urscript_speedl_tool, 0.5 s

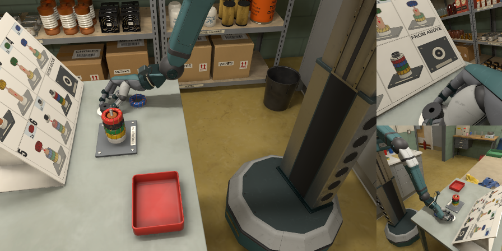R -253 594 704, -56 56 -61, -73 0 68, 16, tips 15 23 124, 15 64 125, 7 45 63. Camera 614, 0 69 72, 100 0 0

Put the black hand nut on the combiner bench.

speedl(in_tool([0.001, 0.000, -0.003, 0.00, 0.00, 0.00]), a=5)
rq_move(157)
set_thumb([0.000, -0.056, 0.004])
set_index([-0.002, 0.064, 0.006])
set_middle([0.000, 0.000, 0.006])
